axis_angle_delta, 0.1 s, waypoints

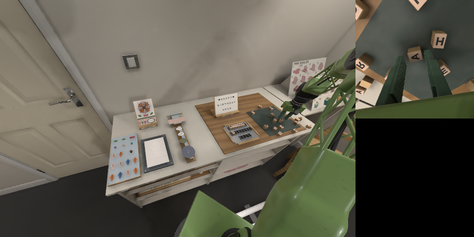R 936 -111 42, 0 0 -100, -30 96 1, 33. Base. Camera 8 237 687, 59 36 -73, 52 -85 0

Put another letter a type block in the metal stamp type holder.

position: -0.1 0.2 -0.4; rotation: 0.25 -0.96 -0.14 3.7
base: 0.0 0.0 0.0
